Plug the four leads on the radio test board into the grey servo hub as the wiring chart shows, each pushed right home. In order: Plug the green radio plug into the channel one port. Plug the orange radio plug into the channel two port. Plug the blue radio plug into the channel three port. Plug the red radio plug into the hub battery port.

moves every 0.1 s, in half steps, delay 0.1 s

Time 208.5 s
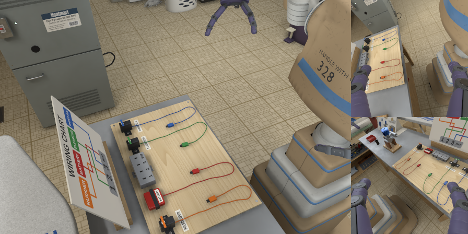C547 R539613450482555418409523535126t500426646i500574647e597591542 L590623343464558573593526525126t500575646i500426647e658610269

R503498500 L503498500
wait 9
B500499504
B499495514
B499489526
B498484539
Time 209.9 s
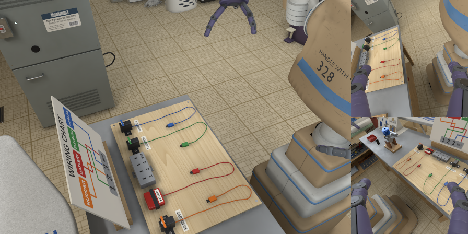C547 R538613449484555418409523534126t500426646i500574647e594591542 L591623342462558572593526527126t500575646i500426647e661610271

B498480550
B498477559
B497474566
B497471572
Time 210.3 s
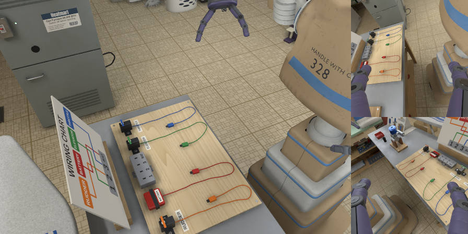C547 R531613442496555416405523520126t500426646i500574647e572591543 L598623345452558566588526541126t500575646i500426647e678610284

B498470575
B498471573
B498472570
B498474565
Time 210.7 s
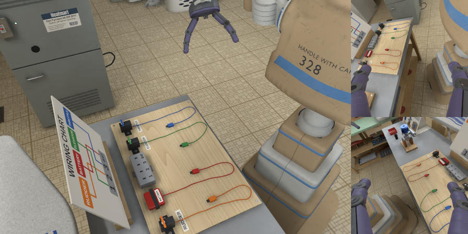C547 R521613430515555418403523498126t500426646i500574647e539591537 L609623351439558553576526559126t500575646i500426647e700610309

B497476559
B498481547
B499486536
B499491524
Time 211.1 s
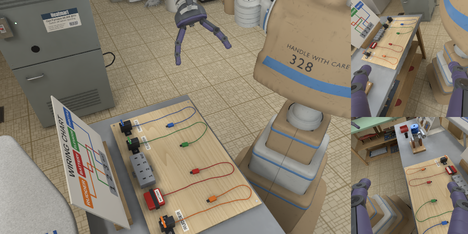C547 R515613420529555421405523481126t500426646i500574647e514591528 L615623357430558542565526572126t500575646i500426647e713610331

B499496510
hold
hold
hold
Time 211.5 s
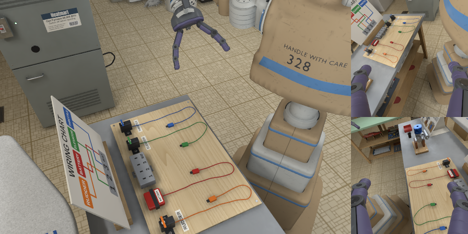C547 R514613416533555423406523477126t500426646i500574647e508591525 L617623358428558539561526574126t500575646i500426647e716610337

hold
hold
R503498500500502497500
R504500499502504493500
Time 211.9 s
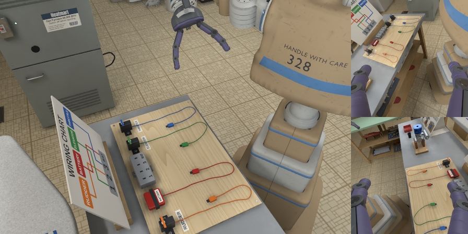C547 R514613416532555423406523477126t500426646i500574647e508591525 L617623358428558539562526574126t500575646i500426647e715610337

R503502498505506486500
R502504493507510480500e483512490
R504508492509514476500
R506510491513516470500e479516486
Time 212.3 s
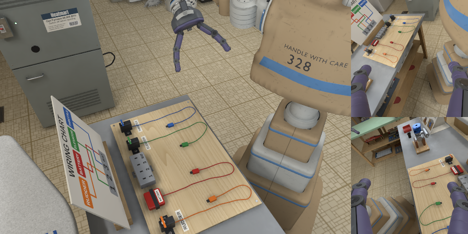C547 R515613415534554423407533482126t500426646i500574647e507592524 L617623358428558539562526574126t500575646i500426647e715610337

R506512488515518464500e476518481
R508514484519522458500e473518478
R511516484522524456500e474518475
R514518482525526454500e472514473
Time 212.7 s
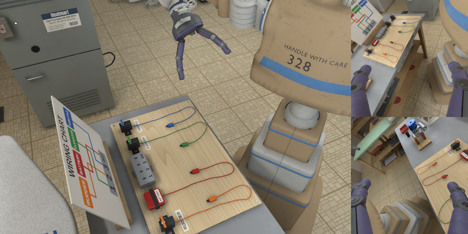C547 R516617412538553424419558500126t500426646i500574647e502595520 L617623358428558539562526574126t500575646i500426647e715610337

R516520481530528450500e470512470
R518524477532530446500e468518464
R520526477536530445500e467516460
R523526478542532446500e463512455
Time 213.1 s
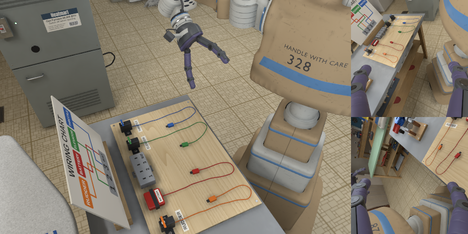C547 R519622407543554428450581531126t500426646i500574647e496599514 L617623358428558539562526574126t500575646i500426647e715610337

R526530478546536445500e466512448
R528532477550538447500
R527534480553540450500
R528536481555544451500
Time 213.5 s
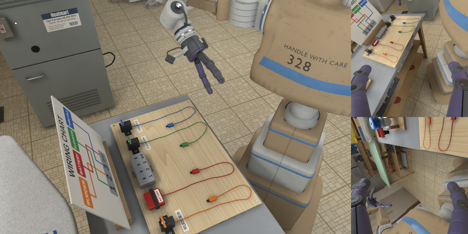C547 R524629402549559435497575566126t500426646i500574647e488601503 L617623358428558539562526574126t500575646i500426647e716610337

R528536484556546455500e475498441
R528538487561548459500e478488434
R523540490564552465500e483480430
R520540493563556470500e485480431
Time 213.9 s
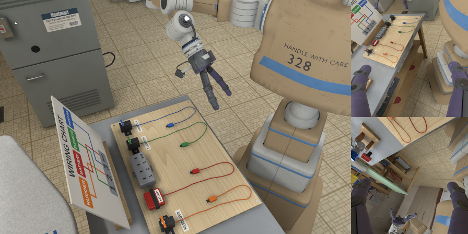C547 R530638398551567446544534583126t500426646i500574647e483600490 L617623358428558539562526574126t500575646i500426647e716610337

R516540495560558477500e488476431
R509540498557562482500e495472434
R501536502553564487500e499470438
R496534505550564493500e501468439
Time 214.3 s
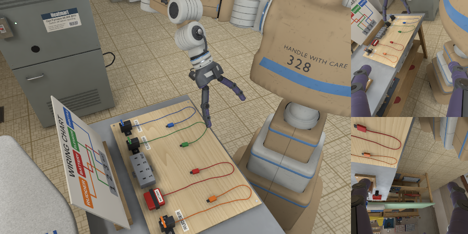C547 R533648397543581459579488560126t500426646i500574647e480595476 L617623358428558539562526574126t500575646i500426647e715610337

R489532506546566498500e505464441
R483530508541570504500e510464440
R478526507536570508500e514462442
R473520508530570510500e516462448
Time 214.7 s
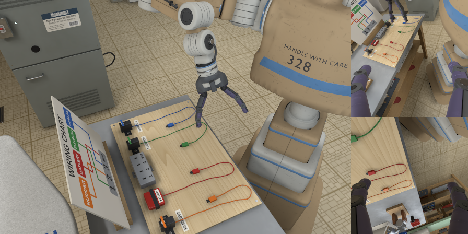C547 R530656398528592472596473507126t500426646i500574647e481588463 L617623358428558539562526574126t500575646i500426647e716610337

R466514508522566513500e517462457
R463510510518564517500e520460460
R463504508513562518500e521464462
R460500507508560517500e523466468
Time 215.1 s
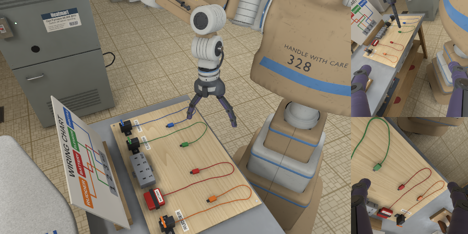C547 R522661400507598481588485454126t500426646i500574647e485579454 L617623358428558539562526574126t500575646i500426647e716610337

R460498507503554518500e523468470
R463494508502548519500e521470472
R466492505499544518500e520476473
R469490506496538515500e520478480
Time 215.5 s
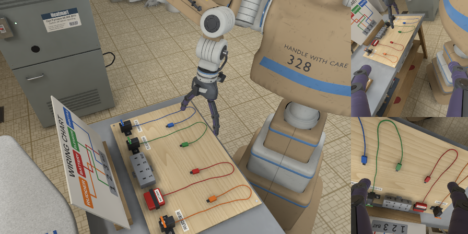C547 R513661401486598486562498422126t500426646i500574647e490572448 L617623358428558539562526574126t500575646i500426647e716610337

R471490504495534514500e518480484
R476490505494526512500e515486486
R482492503496520511500e512488486
R487492502496516508500e509492488
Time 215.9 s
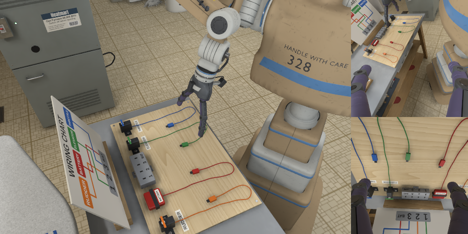C547 R506659402473596488540500409126t500426646i500574647e493568444 L617623358428558539562526574126t500575646i500426647e716610337

R492494503498510504500e505496494
R495496504
hold
hold
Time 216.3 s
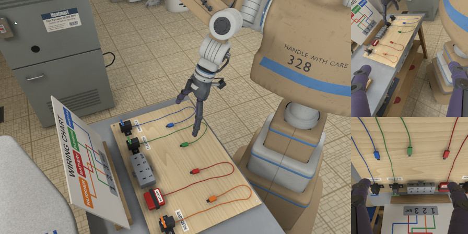C547 R504658402469594489533500405126t500426646i500574647e495567443 L617623358428558539562526574126t500575646i500426647e716610337

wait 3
R501498504
R501496504
hold
hold
R501500502t500501500i500499500
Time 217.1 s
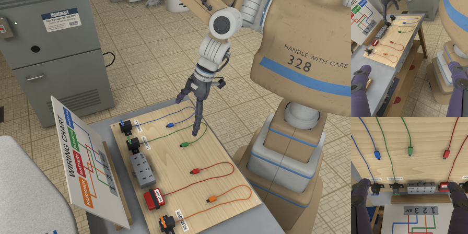C547 R504658402469594489533500406126t500426646i500574647e495567444 L617623358428558539562526574126t500575646i500426647e716610337

R501506502t500512500i500488500
R500512503e506498491
R498524504t500510499i500490499e508498487
R498534501t500507499i500490499
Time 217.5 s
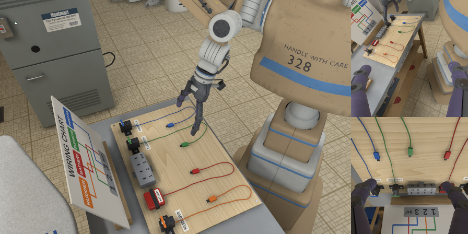C547 R504660402469594489533500405109t500437646i500562647e495567443 L617623358428558539562526574126t500575646i500426647e716610337

R498540501t500506500i500489500
R497542502t500505500i500488500
R498544501t500506500i500488498
R498544501t500507500i500488494
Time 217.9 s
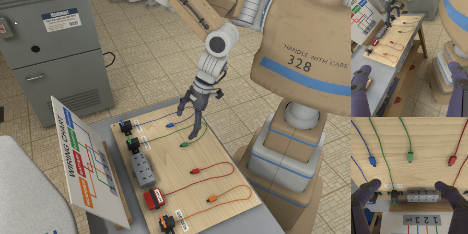C547 R503670402469594490533500406088t500445646i500549646e494571438 L617623358428558539562526574126t500575646i500426647e716610337

R500540503t500508500i500487487
R500536503t500508499i500487486
R498534501t500508496i500489491
R498530501t500508492i500490496
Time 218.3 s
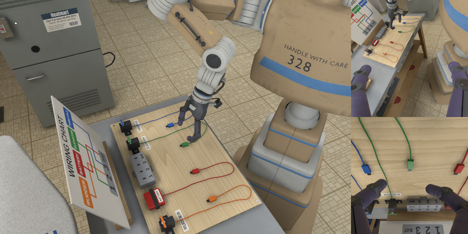C547 R503679402469594489533500406060t500455645i500531633e493578434 L617623358428558539562526574126t500575646i500426647e716610337

R500526503t500509489i500494499
R500522503500502500500t500512488i500494499
R501516502t500510492i500495500
R501512502t500507496
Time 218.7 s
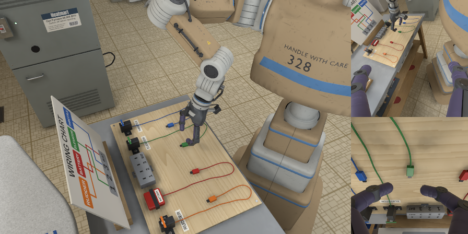C547 R503685402469594490532501405038t500469632i500523631e492583432 L617623358428558539562526574126t500575646i500426647e716610337

R500508503t500505499
R500504503t500505500
Rt500504500i500499499
Rt500505499i500495498
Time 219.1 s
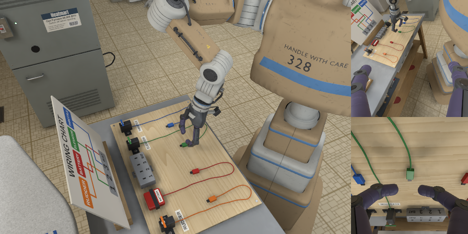C547 R503687402469594490532500405028t500476630i500520631e492585431 L617623358428558539562526574126t500575646i500426647e716610337

Rt500503500i500499500
Rt500502499i500495498
R501500502t500501501i500502501
R501506502
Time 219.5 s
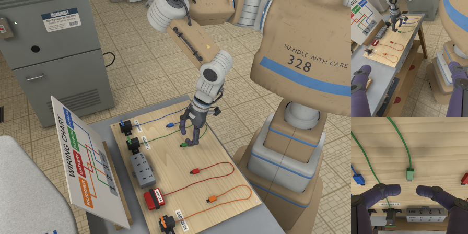C547 R503687402469594490532500405021t500479629i500517629e492585431 L617623358428558539562526574126t500575646i500426647e716610337

R500516503
R500524503499500498500
R500528503e490536503
R500526503e490540503
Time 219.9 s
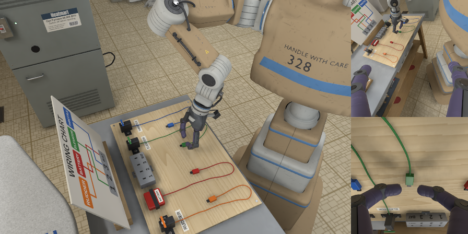C547 R503691402469595490532500405023t500480630i500520631e492588430 L618623358428558539562526574126t500575646i500426647e716610337

R500520503e492530503
R500512503
R501506502
R501502502
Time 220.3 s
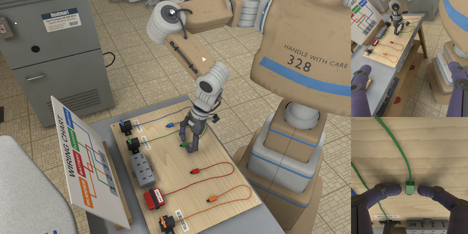C547 R503696402469595490532500405023t500480630i500520631e490595431 L617623358428558539562526574126t500575646i500426647e716610337

R501500502t500499500
hold
hold
Rt500505500i500495500
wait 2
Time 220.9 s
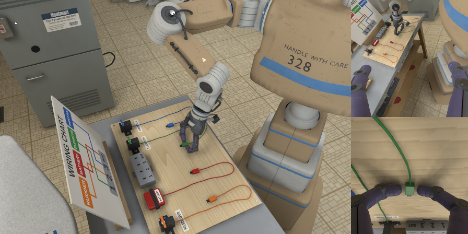C547 R503696402469595489532500405019t500482630i500517630e490595431 L617623358428558539562526574126t500575646i500426647e716610337

Rt500503500i500496500
Ri500496501
Rt500503501i500496501
Rt500501499i500496498
Rt500507494i500487491
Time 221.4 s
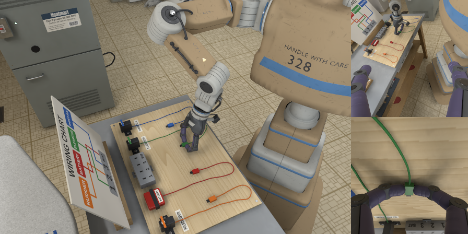C547 R503696402469595489532500405011t500486630i500513631e490595430 L618623358428558539562526574126t500575646i500426647e716610337

Rt500513490i500478484
Rt500513492i500480486
Rt500510495i500483491
Rt500506498i500489495
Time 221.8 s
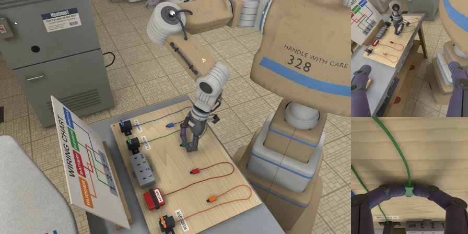C547 R503696402469595489532500405009t500487629i500512629e490595430 L617623358428558539562526574126t500575646i500426647e716610337

Rt500506497
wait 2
R500490503
R500482503499500498500
R498468501497504492500
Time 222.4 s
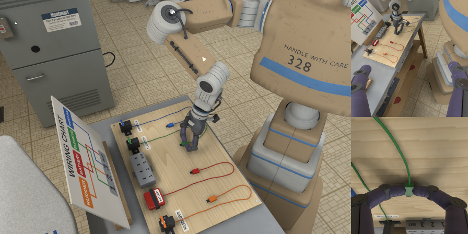C547 R503695402469595489532500405009t500486629i500512630e490595431 L617623358428558539562526574126t500575646i500426647e716610337

R496456498495510486500
R492450496492516479500
R491450494488520474500
R488450491487520472500t500508496i500487492
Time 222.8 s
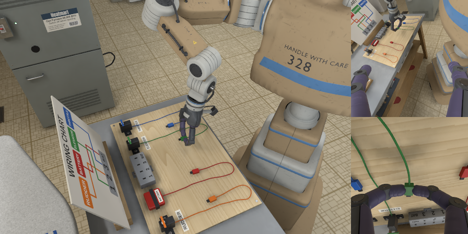C547 R502686401480597486523491403009t500486629i500512630e486589441 L618623358428558539562526574126t500575646i500426647e716610337

R483450488488520471500t500506497i500489494
R481454484488522471500
R478456481488522471500
R476460478486520471500
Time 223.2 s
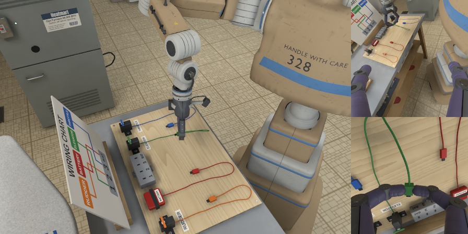C547 R499676397498598479503479402009t500486629i500512630e482588457 L617623358428558539562526574126t500575646i500426647e716610337

R472464473486522471500e496504535
R471472472487522472500
R470474470487520472500t500507496i500488493
R468480467486522471500t500507497i500489494
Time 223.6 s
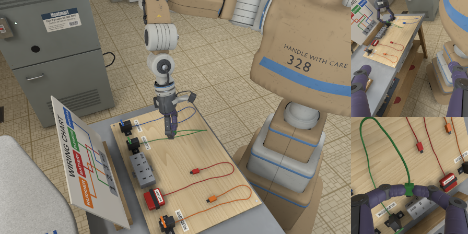C547 R493669391515594468482471406009t500486629i500512630e481589465 L617623358428558539562526574126t500575646i500426647e716610337

R468486467488522471500t500507496i500488493
R468492467487520472500t500509495i500485491
R468498464487522472500t500511494i500483489
R468504464486522471500t500512493i500481487
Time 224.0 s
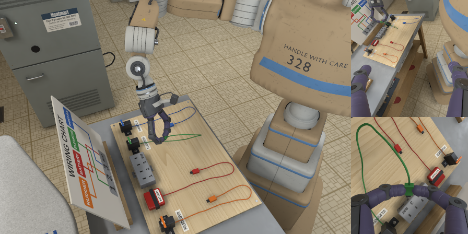C547 R486666382529585456461469413009t500486629i500512630e480593466 L617623358428558539562526574126t500575646i500426647e716610337

R469508466487522472500t500514492i500478485
R469514466487522472500t500515490i500476483
R472518466485522474500
R474522469484522472500
